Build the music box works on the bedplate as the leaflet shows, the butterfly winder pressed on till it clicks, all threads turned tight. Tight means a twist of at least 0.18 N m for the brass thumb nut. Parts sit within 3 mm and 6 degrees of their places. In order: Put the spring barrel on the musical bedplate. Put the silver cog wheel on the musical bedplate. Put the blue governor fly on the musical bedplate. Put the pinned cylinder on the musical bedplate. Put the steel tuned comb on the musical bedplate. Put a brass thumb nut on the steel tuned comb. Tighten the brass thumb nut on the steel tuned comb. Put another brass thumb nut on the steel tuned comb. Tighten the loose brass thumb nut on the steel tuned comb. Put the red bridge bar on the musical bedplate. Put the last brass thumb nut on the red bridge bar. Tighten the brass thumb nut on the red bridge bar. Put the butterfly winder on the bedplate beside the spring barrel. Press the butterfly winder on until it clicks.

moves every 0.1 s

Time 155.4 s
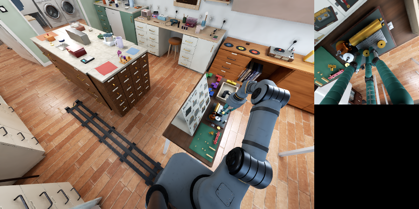C556 R640687361500600500553500585024e617582317

R500500500500560500500
R500500500500559500500
R500500500500559500500
R500500500500559500500e500500500
R500500500500558500500
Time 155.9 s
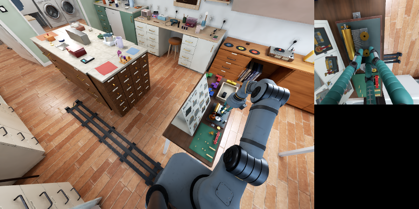C556 R640687361500600500600500492024e616581318

R500500500500550500500
R500500500500539500500
R500500500500522500500
hold
R500500500500501500500
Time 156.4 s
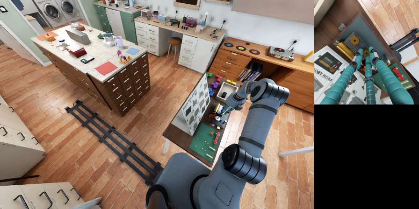C556 R640687361500600500585500447024e616581318

hold
R500500500500498500510
R500500500500485500506
R500500500500470500500
R500500500500456500500
